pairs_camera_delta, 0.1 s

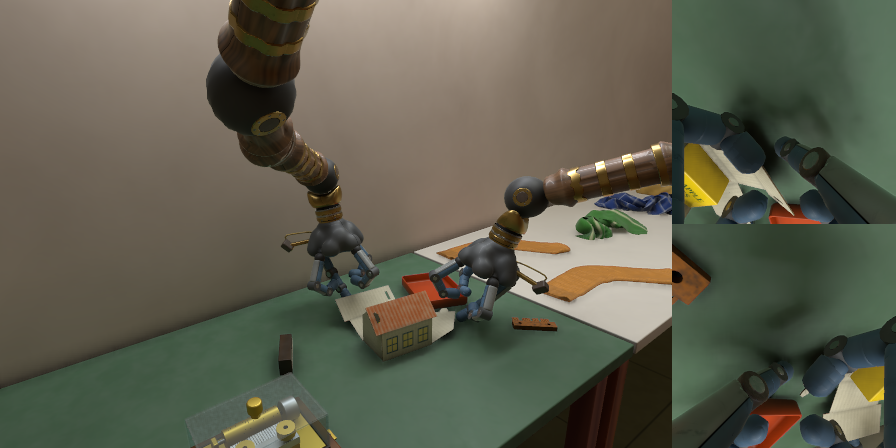R 273 195 905, -36 88 32, -93 -37 -3, 14, tips 0 0 179, 35 0 132, 0 34 132, -34 0 132. L 26 164 967, 21 96 16, -71 4 70, 15, tips 0 0 179, 34 0 132, 0 -35 133, -34 0 132. Base. Camera 496, -5 -95 -31

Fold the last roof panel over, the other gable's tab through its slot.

R: position x=-2 y=+0 z=-1 grip=+1 thumb thumb_x=+0 thumb_y=-1 thumb_z=+0 index index_x=+0 index_y=+0 index_z=+0 middle middle_x=+0 middle_y=+0 middle_z=+1 ring ring_x=+0 ring_y=+0 ring_z=+0 | L: position x=+1 y=+0 z=-2 grip=-1 thumb thumb_x=+0 thumb_y=+0 thumb_z=+0 index index_x=+0 index_y=+0 index_z=+0 middle middle_x=+0 middle_y=+0 middle_z=+0 ring ring_x=+0 ring_y=+0 ring_z=+0 | base forward=+0 left=+0 turn_left=+0.0
